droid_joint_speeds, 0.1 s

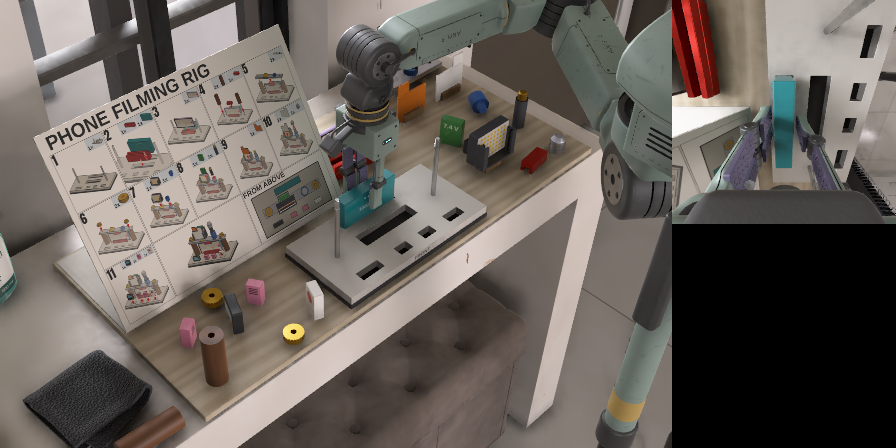R joints 35 100 -81 121 -77 92 -5, 588 183 73, 0 0 -100, -100 -3 0, 31. Torso joints 611. Base. Camera -235 953 1039, 56 -48 -68, -65 -76 0

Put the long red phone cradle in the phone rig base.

[0.00, 0.00, 0.00, 0.00, 0.00, 0.00, 0.00, 0.74, 0.000, 0.000, 0.000, 0.00]
